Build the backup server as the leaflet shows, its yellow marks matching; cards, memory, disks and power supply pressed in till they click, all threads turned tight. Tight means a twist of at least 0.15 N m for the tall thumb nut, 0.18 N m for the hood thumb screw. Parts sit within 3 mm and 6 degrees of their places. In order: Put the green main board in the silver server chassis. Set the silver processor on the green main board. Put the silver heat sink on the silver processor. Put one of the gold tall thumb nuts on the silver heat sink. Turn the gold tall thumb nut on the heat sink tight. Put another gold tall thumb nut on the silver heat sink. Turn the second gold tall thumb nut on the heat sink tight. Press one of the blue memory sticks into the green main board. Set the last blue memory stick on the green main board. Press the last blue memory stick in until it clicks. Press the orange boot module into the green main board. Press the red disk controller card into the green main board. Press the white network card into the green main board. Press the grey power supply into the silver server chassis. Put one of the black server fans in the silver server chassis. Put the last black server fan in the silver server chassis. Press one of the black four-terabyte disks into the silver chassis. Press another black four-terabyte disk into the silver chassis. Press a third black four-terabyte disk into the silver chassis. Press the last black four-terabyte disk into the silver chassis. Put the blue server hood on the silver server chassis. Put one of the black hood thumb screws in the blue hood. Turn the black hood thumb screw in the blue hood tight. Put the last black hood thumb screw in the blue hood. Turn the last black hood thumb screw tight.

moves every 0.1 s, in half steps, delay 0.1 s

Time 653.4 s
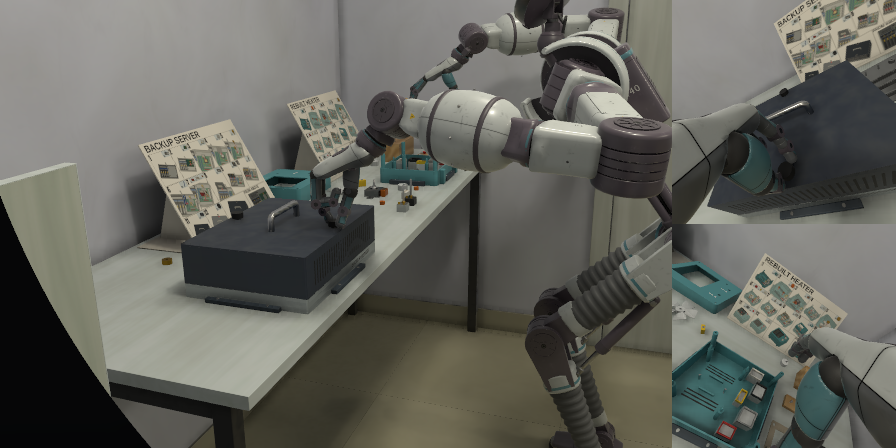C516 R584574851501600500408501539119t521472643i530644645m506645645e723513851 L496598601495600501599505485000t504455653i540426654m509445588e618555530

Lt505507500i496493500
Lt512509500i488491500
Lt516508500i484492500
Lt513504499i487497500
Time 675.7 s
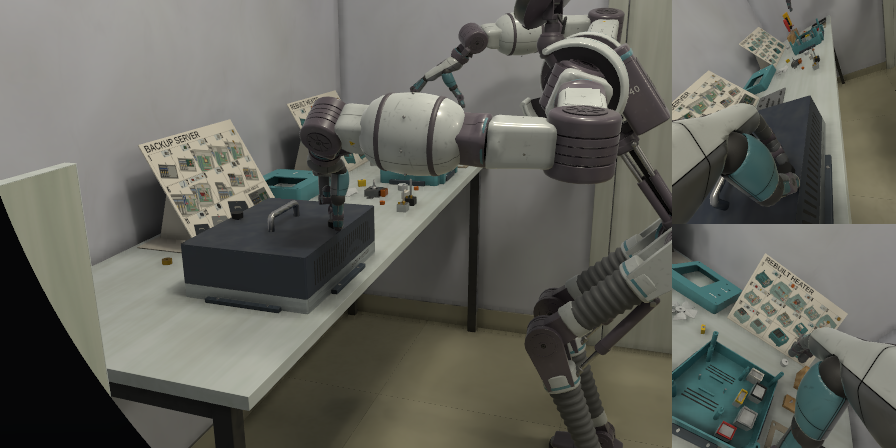C516 R584574851501600500408501539119t521472643i530644645m506645645e723514851 L495598601500600505512505401007t528461653i523422655m509445581e599550534

L499500502500528500500t494468487m500499499
L499500502498536499500
L499500502498538499500
L499500502498538499500
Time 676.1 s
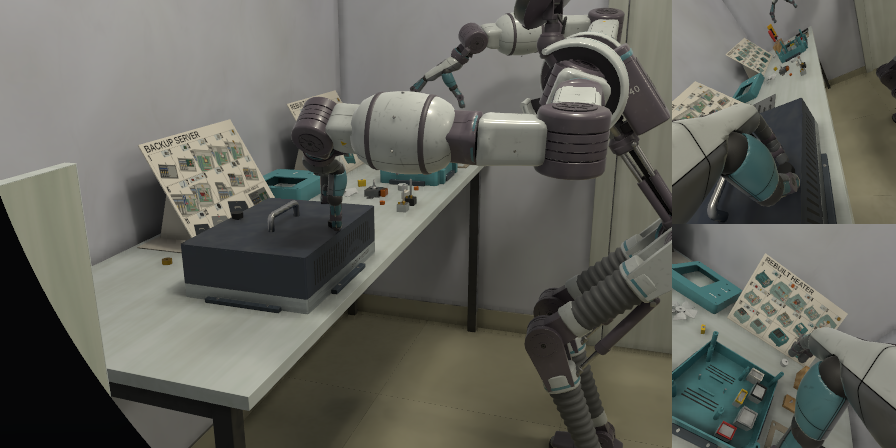C516 R584574851501600500408501539119t521472643i530644645m506645645e723514851 L495598601501600505496505400008t528461653i523422655m509444579e594548535

L499500502500538500500t492468487i506534485
L499500502500540500500
L497498501500536500500
L493498503498524499500
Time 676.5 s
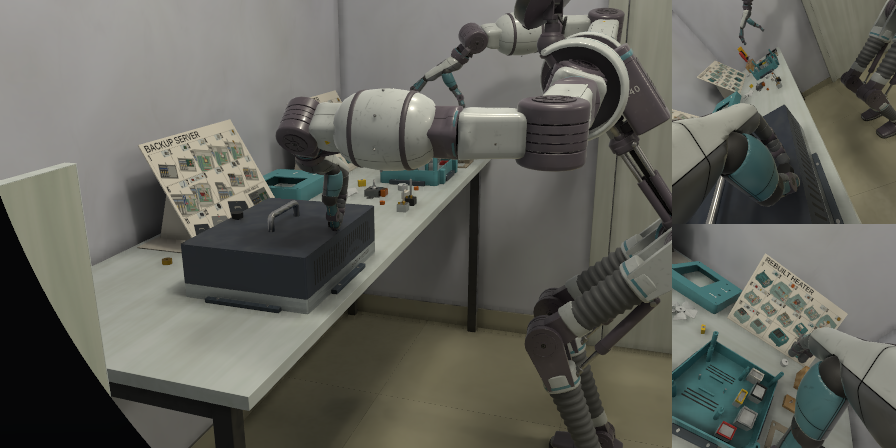C516 R584574851501600500408501539119t521472643i530644645m506645645e723514851 L496598601502600505470506405007t527461653i526423655m509444579e586545538

Li502531486
hold
hold
L497500501500500500500
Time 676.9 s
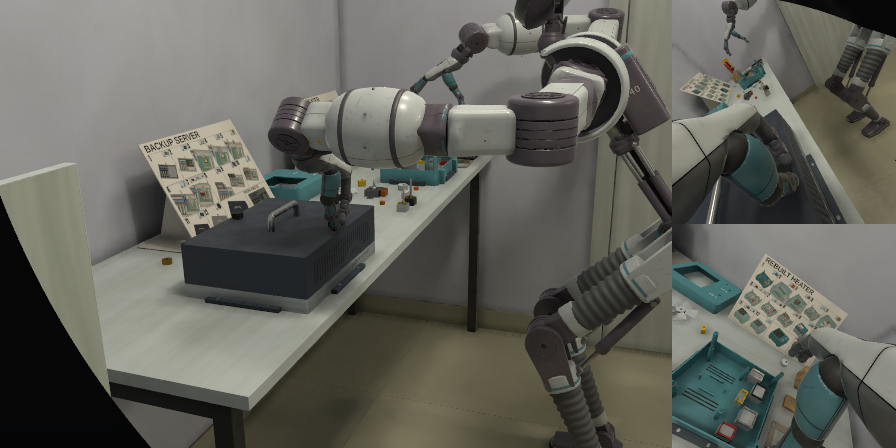C516 R584574851501600500408501539119t521472643i530644645m506645645e723514851 L496598601503600504461505408005t526460652i528426654m509444579e583544539

Lt493469487i501528487
L495500504
Lt502469488
hold
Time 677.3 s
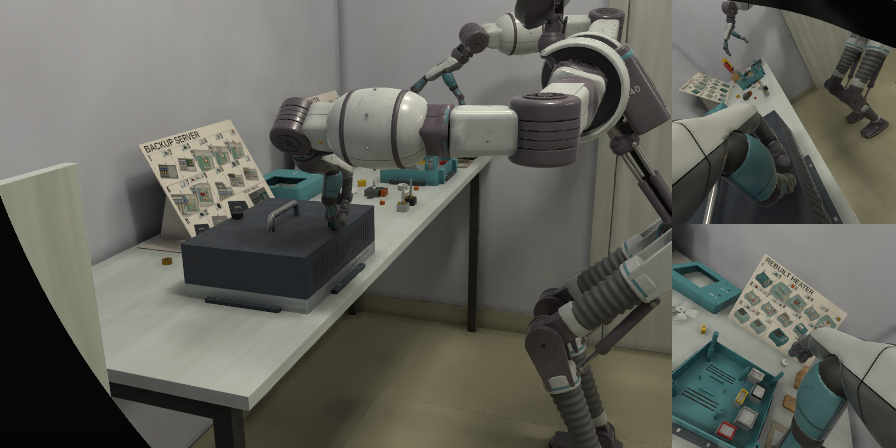C516 R584574851500600500408501539119t521472643i530644645m506645645e723514851 L498598600504600504461505408003t521459652i524427653m509444579e584544538

hold
hold
Lt503472490i505525490
Lt501487496i502511496
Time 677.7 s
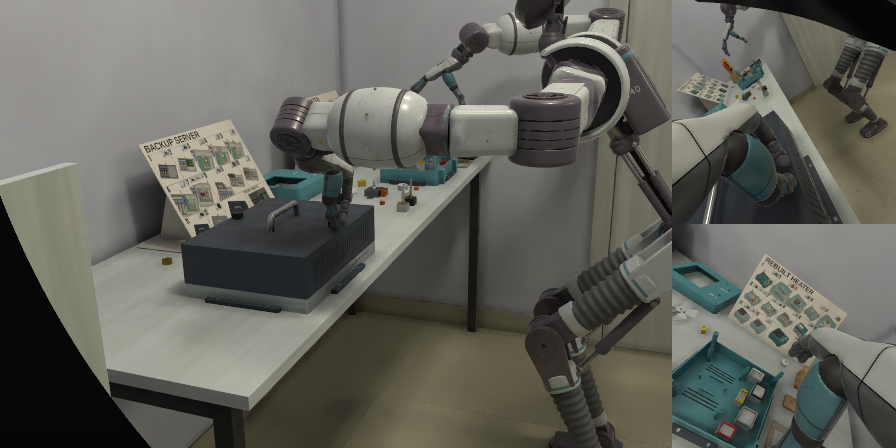C516 R584574851500600500408501539119t521472643i530644645m506645645e723514851 L497598600504600504460505408004t522460652i524427653m509444579e584544539

Lt499500500i499500500
Lt498501500i495497500
Lt498501500
Lt498500499i499499499
